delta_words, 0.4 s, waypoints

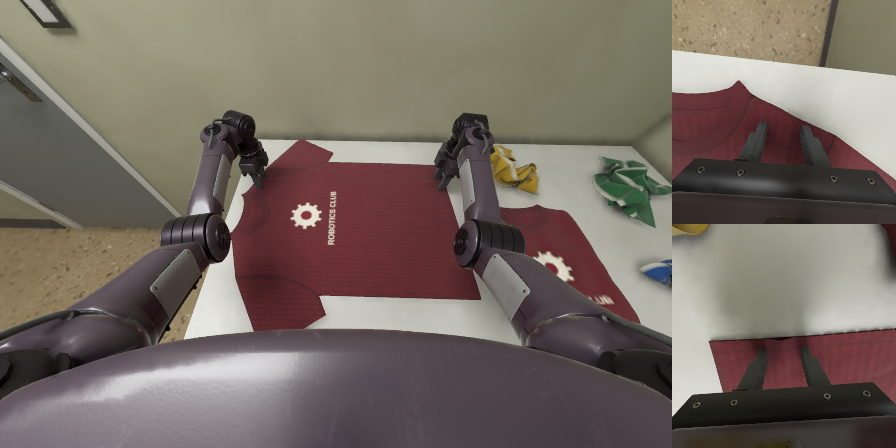R 357 575 539, 0 100 0, -2 0 -100, 43. L -261 576 547, 0 100 0, 1 0 100, 43. Base. Head 0 57. Camera 1390, 0 84 54, 100 0 0

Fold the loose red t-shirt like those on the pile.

R right 1 down 3 ccw 1 close 5 L down 5 tipaway 0 close 5 B500500500
